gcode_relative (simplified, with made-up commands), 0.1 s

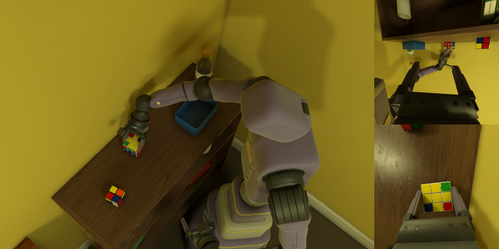R 442 -204 906, 29 44 -85, 84 -55 0, 56. L 244 102 947, 27 -87 -42, 96 25 10, 68. Camera 367 410 2242, -9 -45 -89, -99 9 5

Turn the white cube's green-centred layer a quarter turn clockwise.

T1 G91 G1 X0.0 Y0.0 Z0.0 A0.0 B0.0 C0.0 S46.0
